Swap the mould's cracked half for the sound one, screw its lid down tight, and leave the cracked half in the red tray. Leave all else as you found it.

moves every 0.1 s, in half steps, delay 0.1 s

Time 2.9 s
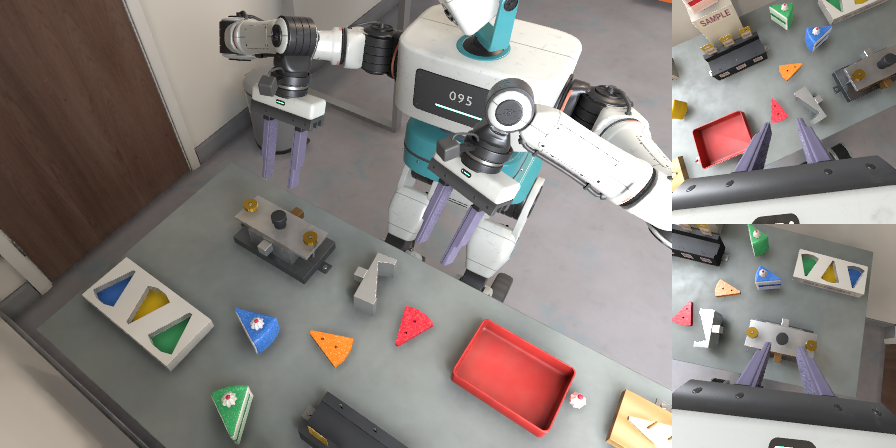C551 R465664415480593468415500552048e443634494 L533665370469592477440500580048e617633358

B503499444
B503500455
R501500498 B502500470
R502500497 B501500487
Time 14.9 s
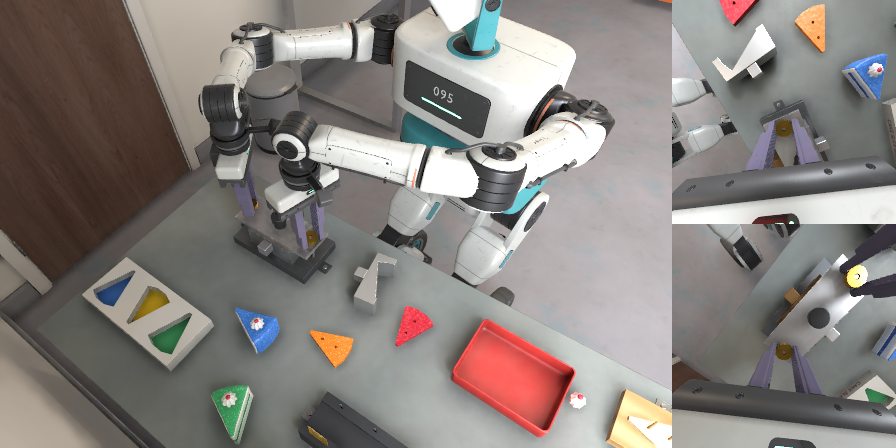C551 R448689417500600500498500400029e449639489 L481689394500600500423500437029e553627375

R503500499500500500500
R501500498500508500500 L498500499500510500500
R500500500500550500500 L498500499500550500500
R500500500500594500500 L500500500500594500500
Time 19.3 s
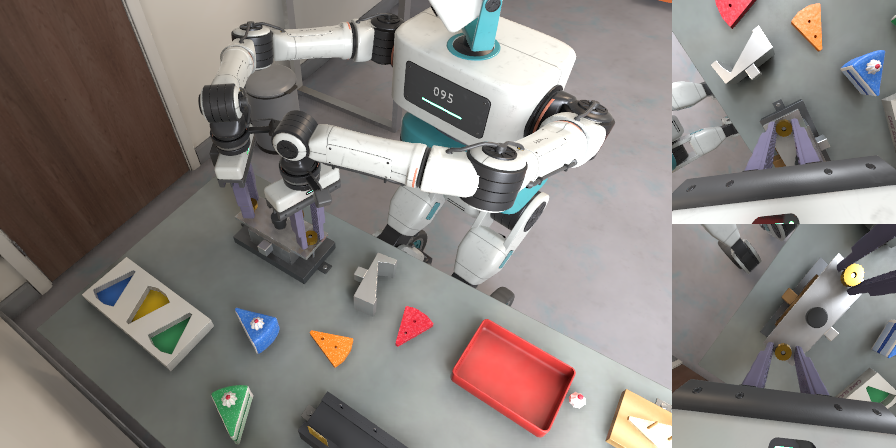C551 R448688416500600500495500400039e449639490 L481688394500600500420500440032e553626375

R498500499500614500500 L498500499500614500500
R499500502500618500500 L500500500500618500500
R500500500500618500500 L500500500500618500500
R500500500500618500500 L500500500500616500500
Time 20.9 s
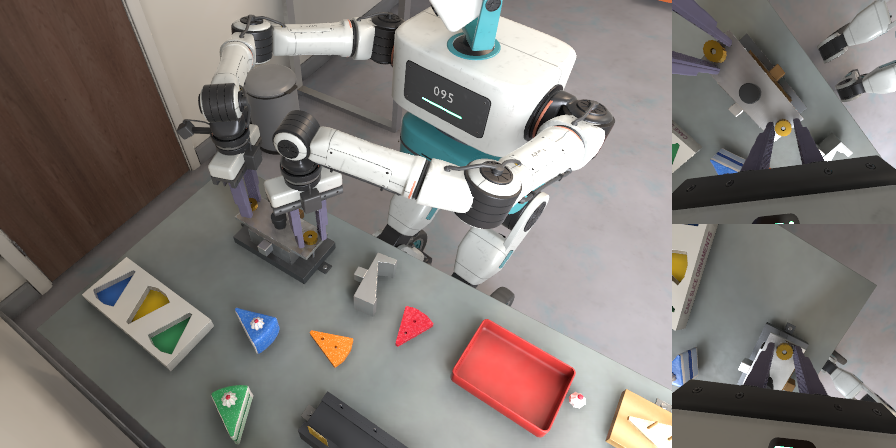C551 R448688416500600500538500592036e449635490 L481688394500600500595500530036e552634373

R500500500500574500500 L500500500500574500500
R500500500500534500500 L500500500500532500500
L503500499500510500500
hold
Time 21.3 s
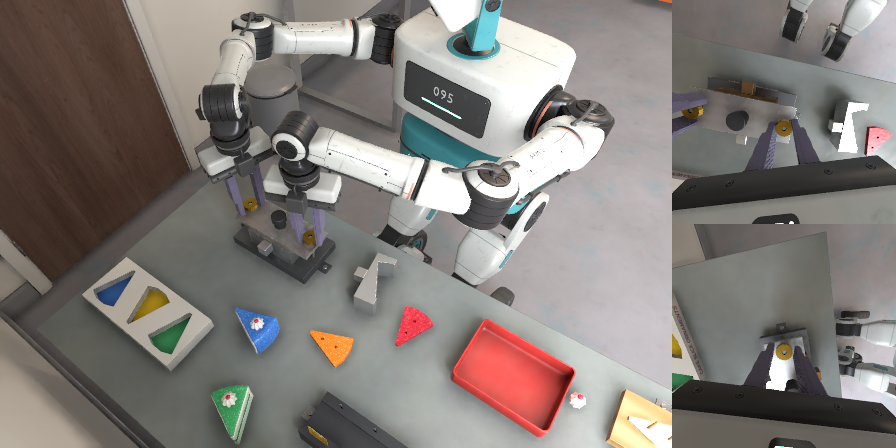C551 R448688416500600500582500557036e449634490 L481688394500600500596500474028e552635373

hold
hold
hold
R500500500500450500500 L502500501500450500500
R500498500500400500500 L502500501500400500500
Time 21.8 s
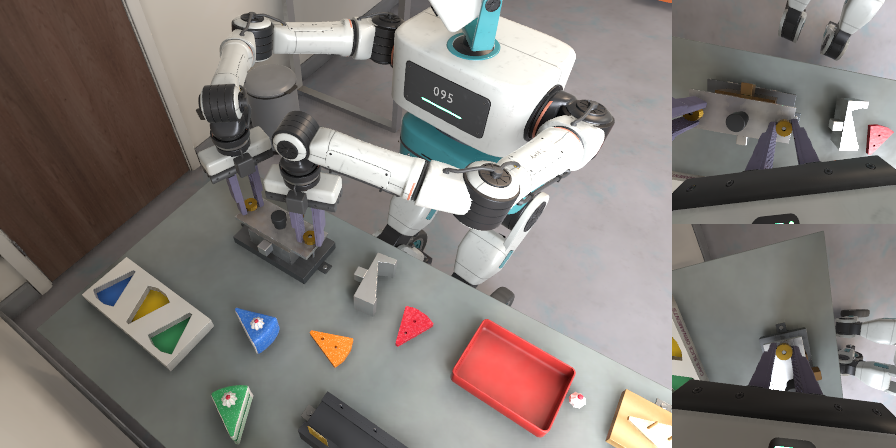C551 R448688417500600500580500561028e449634490 L481688394500600500597500477028e552635373

R500498500498384499500 L502500501500382500500
R500498500498384499500 L503500499501380498500
R500498500500384500500 L503500499501380498500
R501498498500384500500 L503500499500380500500
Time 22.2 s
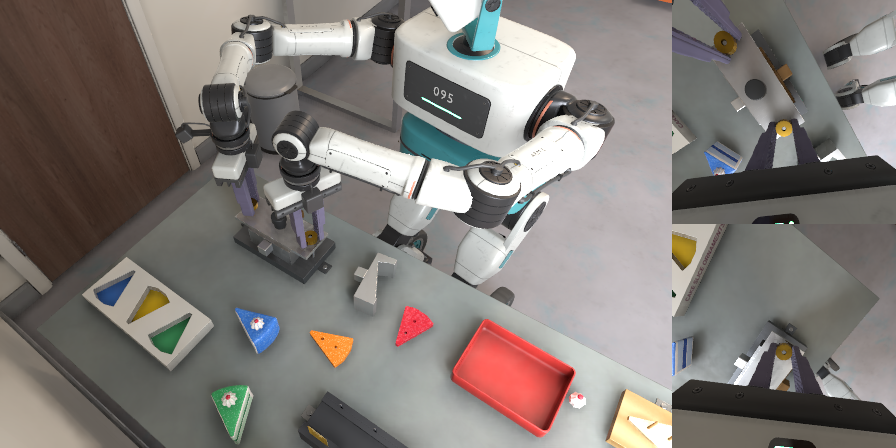C551 R448688417500600500504500600028e449635490 L481688394500600500580500561028e552634373

R499498497500382500500 L503500499500382500500
R499498497500382500500 L502500501501382498500
R499498497500382500500 L502500501501380498500
R499498497500382500500e501496498 L502500501500380500500
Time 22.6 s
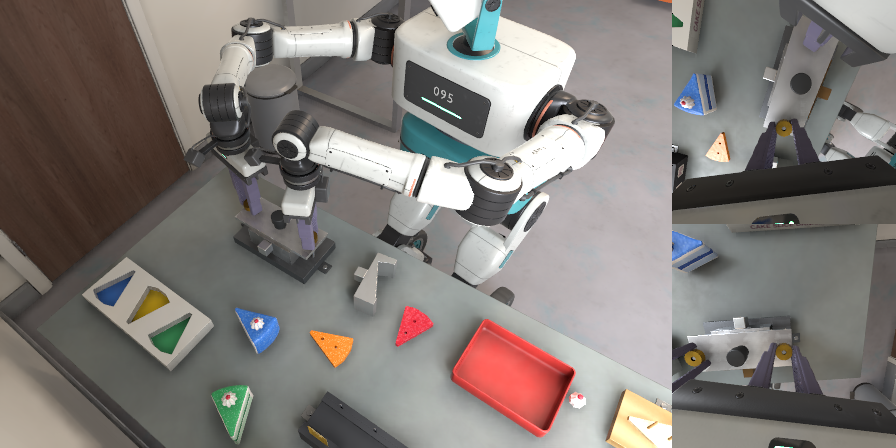C551 R448688417500600500424500565028e449637490 L481688394500600500502500600028e552632373

R499498497498384499500 L502500501500382500500
R499498497498384499500 L502500501501382498500
R501498498500382500500 L502500501501382498500
R502498497498382499500 L502500501500384500500
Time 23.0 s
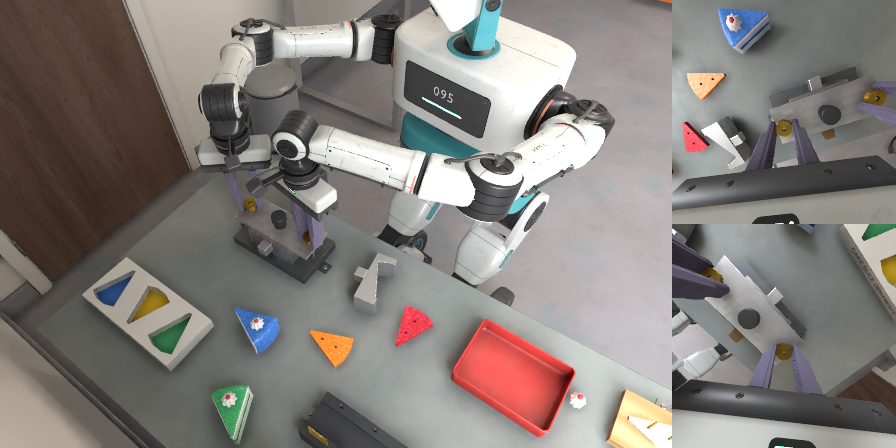C551 R448688417500600500402500482028e449637490 L481688394500600500422500563028e552631374

R502498497498382499500 L502500501500384500500e503484502
R502498497500382500500 L502500501500382500500
R502498497500382500500 L502500501500382500500
R502498497499390497510 L502500501502390501510
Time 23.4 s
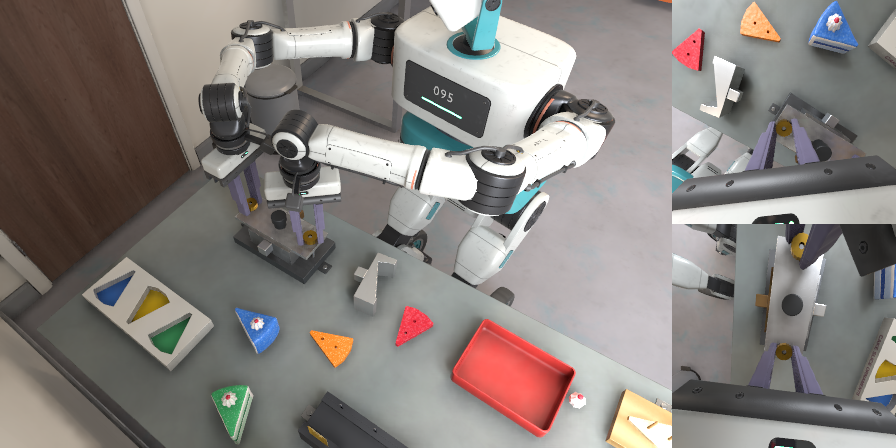C551 R448688417499600500453500412028e449638490 L481688394500600500402500479028e553628374

R501498498499426497508 L502500501500428500508
R501498498500474500500
R502500501502540501500 L500500500500538500500
R502502501500592500500 L498500499500592500500
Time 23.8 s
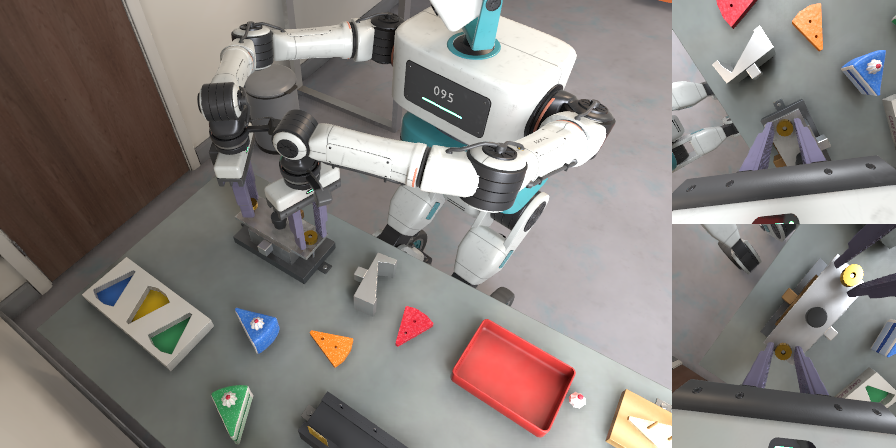C551 R448688416500600500490500400036e449639489 L481688394500600500418500443038e553626375

R500502500500614500500 L500500500500614500500
R500500500500618500500 L500500500500618500500
R500500500500618500500e501492503 L499500497502618501500
R500500500500616500500 L500500500500616500500
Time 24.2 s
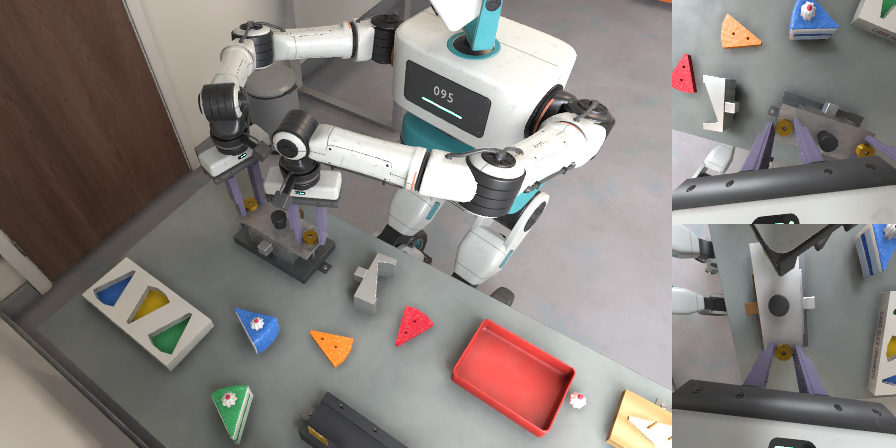C551 R448688416500600500418500442036e449638489 L481688394500600500403500526036e553628374

R500498500500616500500 L500500500500616500500
R500500500500618500500 L499500502500618500500
R500500500500618500500 L500500500500618500500
R500500500500616500500 L500500500500616500500
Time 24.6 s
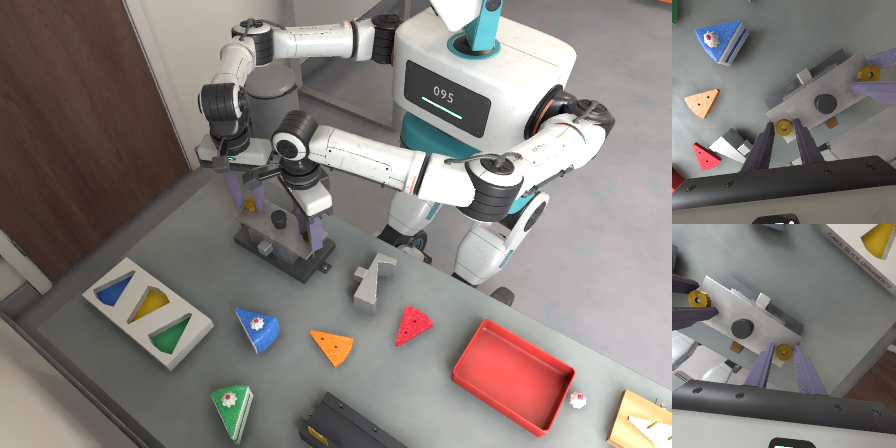C551 R448688416500600500404500528036e449637490 L481688394500600500460500592036e552631374

R500500500500616500500 L500500500500616500500
R500500500500618500500e501492503 L500500500500618500500
R500500500500618500500 L500500500500618500500
R500500500500616500500 L500500500500616500500
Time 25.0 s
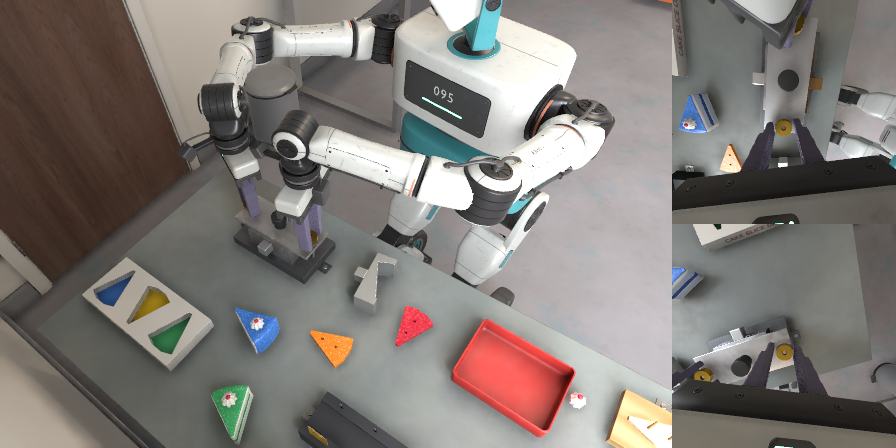C551 R448688416500600500462500593036e449636490 L481688394500600500547500589036e552632374

R500500500500616500500 L500500500500616500500
R500500500502618501500 L500500500500618500500
R500500500502618501500 L500500500500618500500
R500500500500610500464e502488501 L500500500501610498464
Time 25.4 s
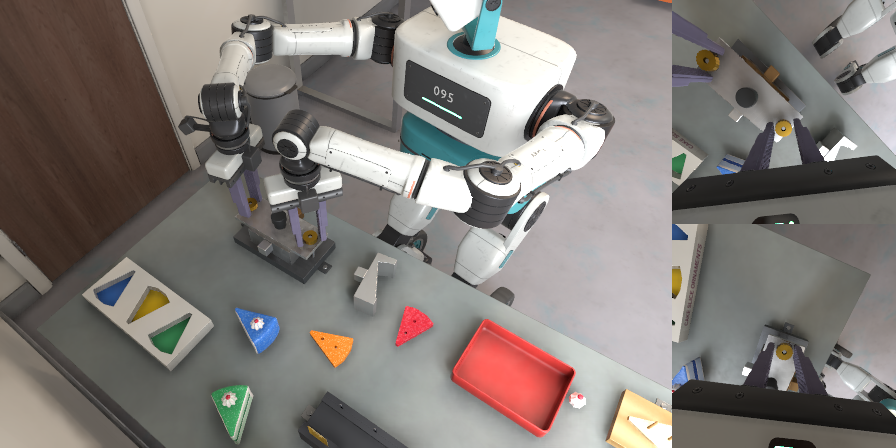C551 R448688416500600500549500587036e449635490 L481688394500600500598500519036e552634373

R500500500500572500500 L500500500500572500500
R500500500500524500500 L500500500500524500500
R500500500500462500500 L501500498500462500500
R500500500500408500500 L501500498500408500500
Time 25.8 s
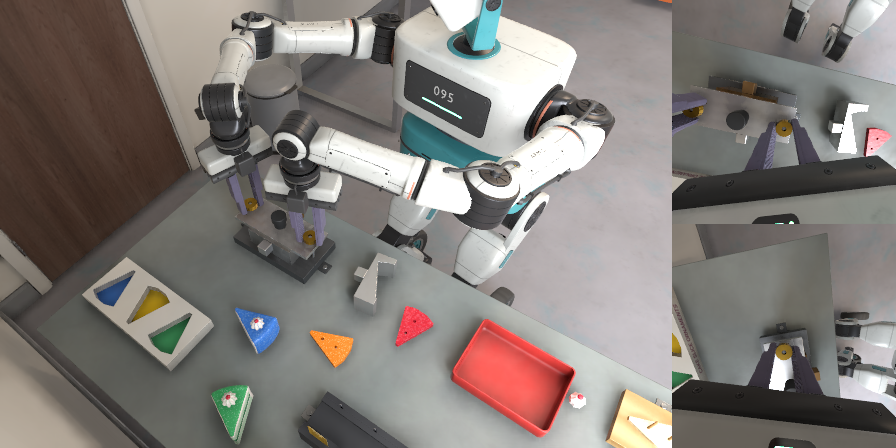C551 R448688417500600500578500563029e449634490 L481688394500600500598500481029e552634373

R500500500500386500500 L501500498500386500500
R500500500500382500500 L501500498501382498500
R500500500500382500500 L503500499500380500500
R501500498500384500500 L503500499500380500500
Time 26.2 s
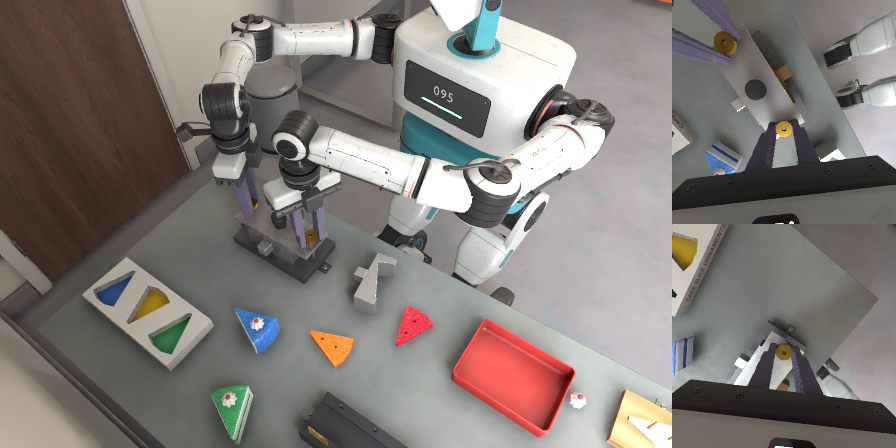C551 R448688417500600500504500600029e449635490 L481688394500600500579500561029e552634373

R501500498500384500500 L503500499501382498500
R501500498500382500500 L503500499501384498500
R501500498500382500500 L503500499501384498500
R501500498500382500500 L503500499501382498500
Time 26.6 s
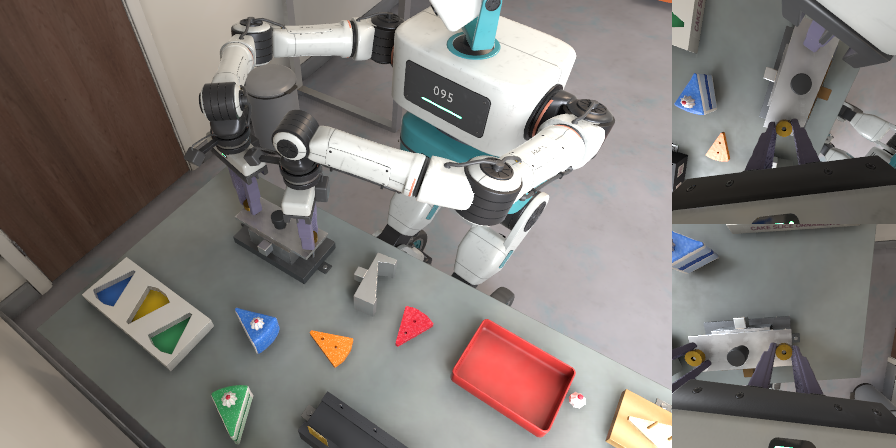C551 R448688417500600500424500565029e449636490 L480688394499600500502500600029e552632373

R501500498500382500500 L502500501501382498500
R501500498500382500500 L502500501500382500500
R501500498500384500500 L502500501500382500500
R501500498500384500500e501496498 L502500501503382499500
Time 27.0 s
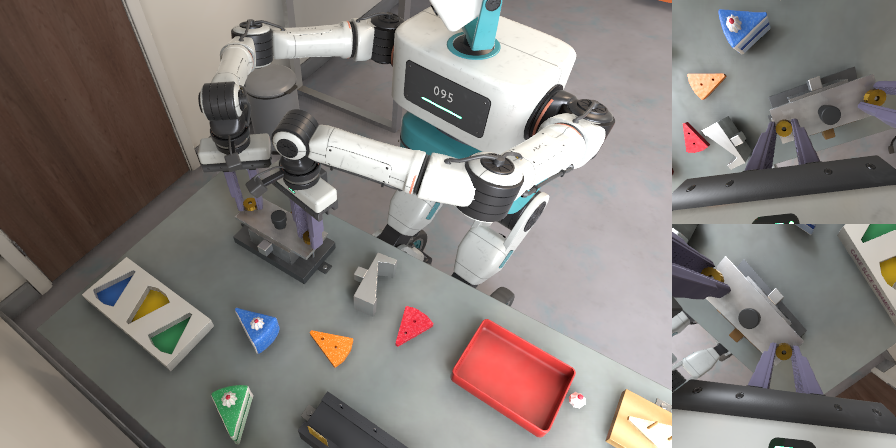C551 R448688417500600500402500481029e449638490 L481688394500600499423500563029e552631374

R501500498500382500500 L502500501502384501500e503484502
R501500498500382500500 L502500501500384500500
R501500498500382500500 L502500501500382500500
R501500498500390500500 L502500501500390500500
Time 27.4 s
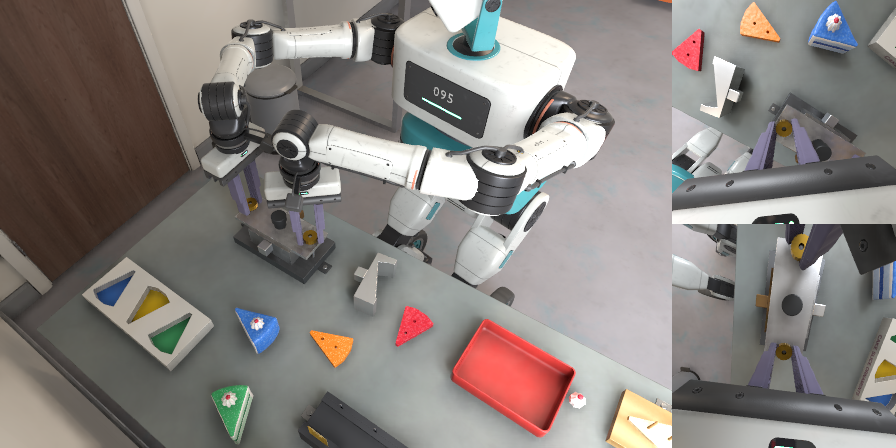C551 R448688417500600500453500412029e449638490 L481688394500600500402500479029e553628374

R501500498500426500500 L502500501500426500500
R501500498500466500500 L502500501500466500500
hold
R501500498500498500500
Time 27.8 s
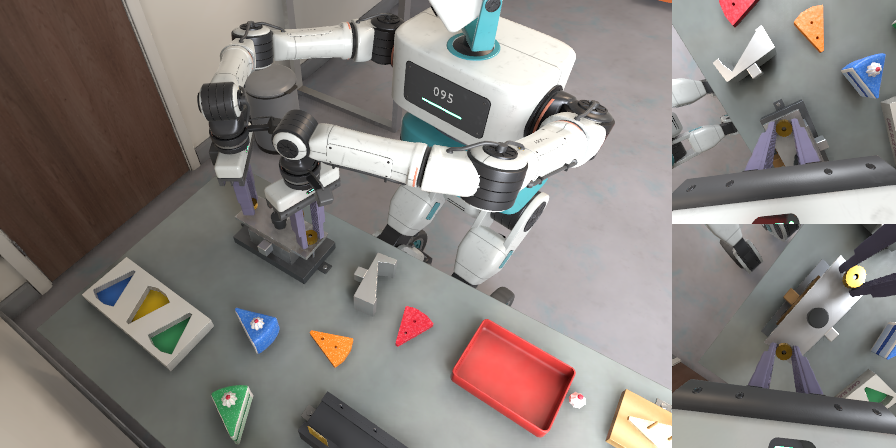C551 R448688417500600500498500400029e449639490 L481688394500600500422500437029e553626375

L502500501500500500500
hold
R501500498500500500510 L502500501500502500510
R501500498500500500507 L502500501500502500507
hold
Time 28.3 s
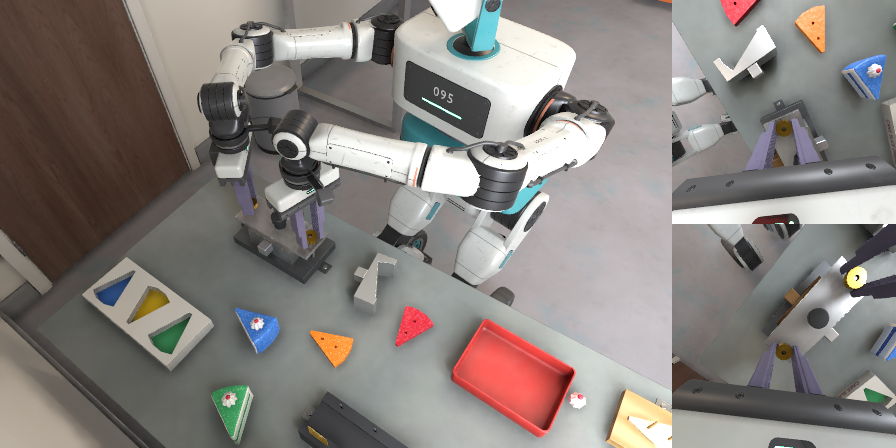C551 R448688417500600500499500400029e449639490 L481688394500600500423500437029e553626375

hold
R500500500500510500500 L498498499500508500500
R500500500500552500500 L498498499500550500500
R500500500500594500500 L500500500500594500500
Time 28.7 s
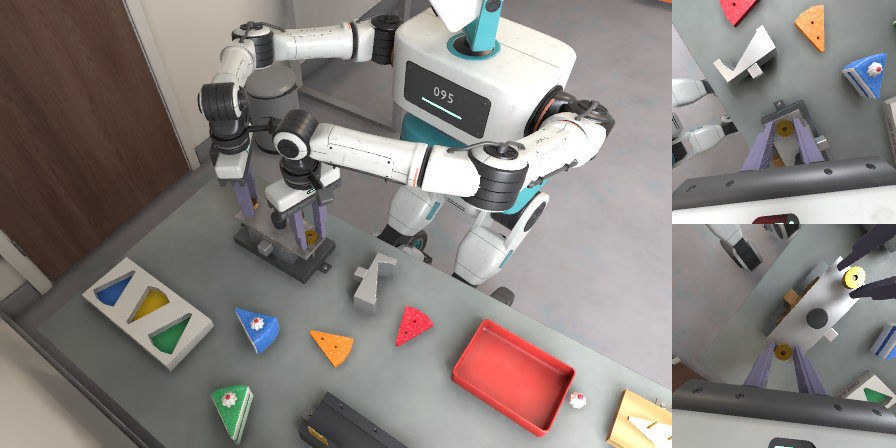C551 R448688416500600500496500400036e449639489 L481688394500600500421500439036e553626375

R500500500500612500500 L500502500500614500500
R500500500500618500500 L500502500500618500500
R500500500500618500500 L500500500500618500500
R500500500500616500500 L500500500500616500500
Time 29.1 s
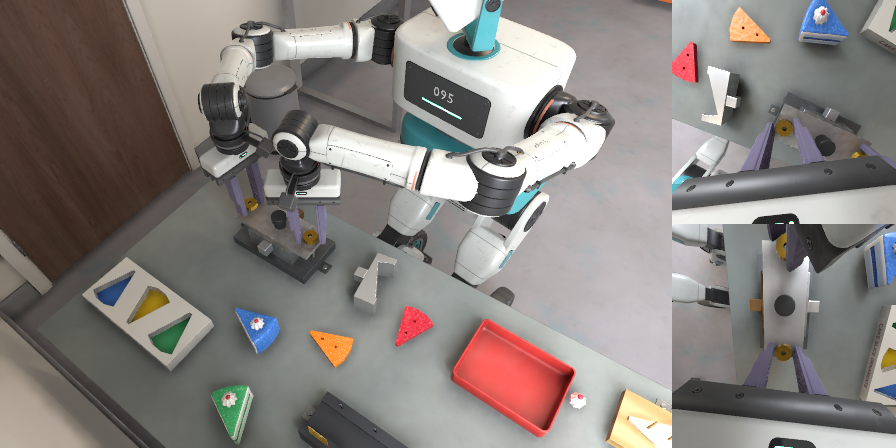C551 R448688416500600500425500433036e449638489 L481688394500600500401500514036e553628374

R500500500500618500500e501490503 L500500500500616500500
R500500500500618500500 L500500500500618500500
R500500500500616500500 L500500500500618500500
R499500502500616500500 L500500500500616500500
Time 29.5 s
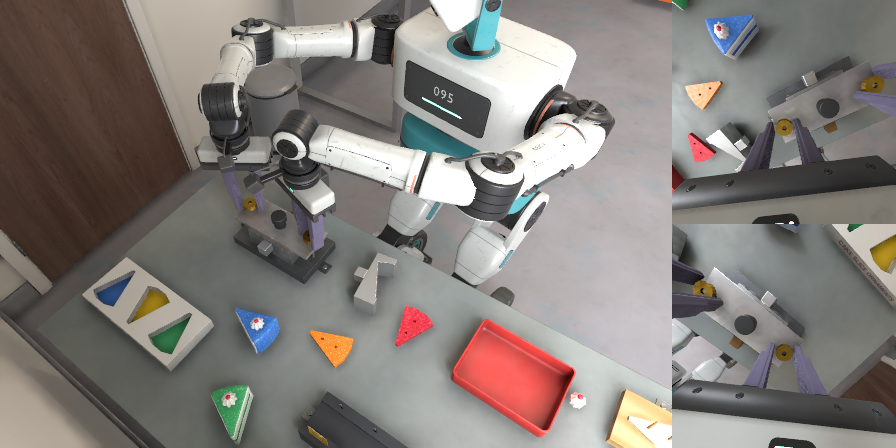C551 R448688416500600500401500517036e449637490 L481688394500600500450500586036e553630374

R499500502500618500500 L499500502500616500500
R500500500500618500500 L499500502502618501500
R500500500500618500500 L500500500500618500500
R500500500500616500500 L501500498500616500500
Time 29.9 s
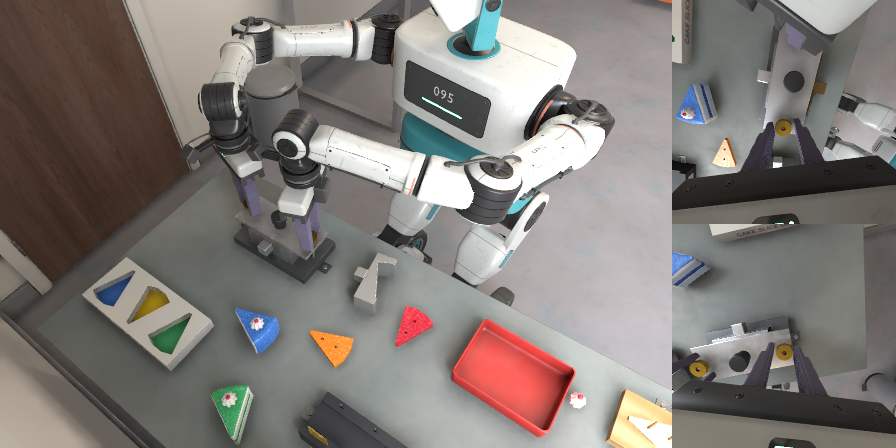C551 R448688416500600500452500588036e449636490 L481688394500600500536500593036e552632374

R500500500500616500500e502488501 L500500500500616500500
R500500500500618500500 L500500500500618500500
R500500500500618500500 L500500500500618500500
R500500500500610500464 L500500500500610500464
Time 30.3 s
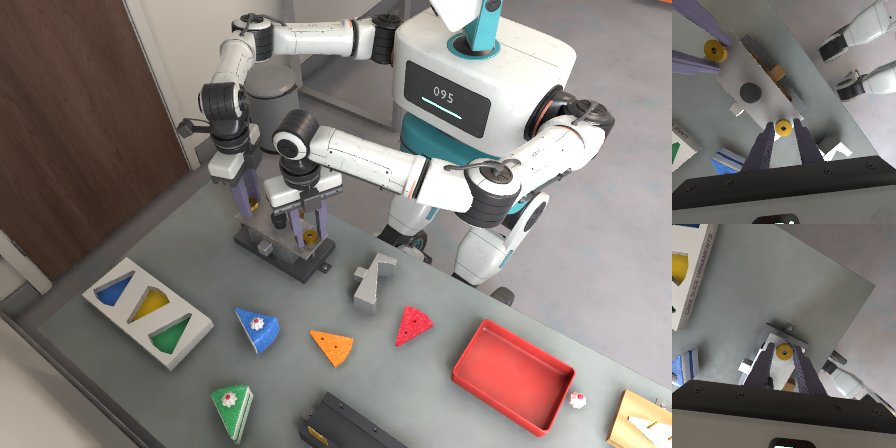C551 R448688416500600500539500592036e449634491 L481688394500600500595500530036e552634373

R500500500501572498500 L500500500500572500500
L500500500500524500500
R500500500500462500500 L500500500500462500500
R500500500499408502500 L500500500500408500500
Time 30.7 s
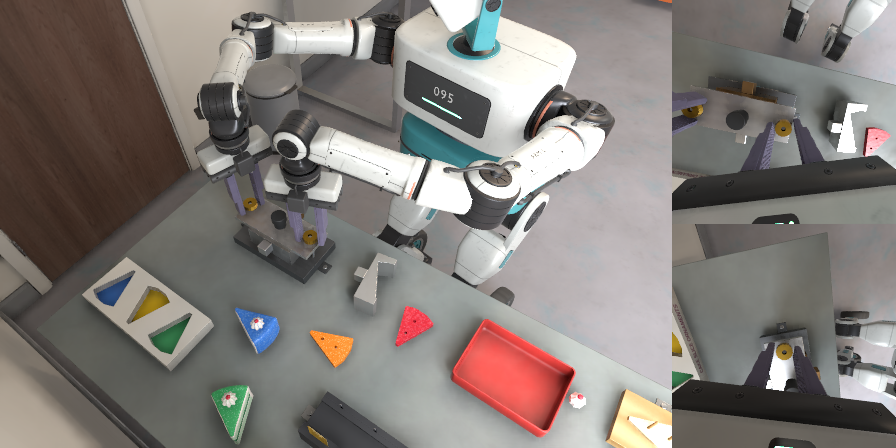C551 R448688417501600500581500559029e449634490 L481688394500600500597500476036e552634373

R500500500500386500500 L501500498500386500500
R500500500500382500500 L501500498501382498500
R500500500499382502500 L501500498501382498500
R498500499499382502500 L503500499498382499500
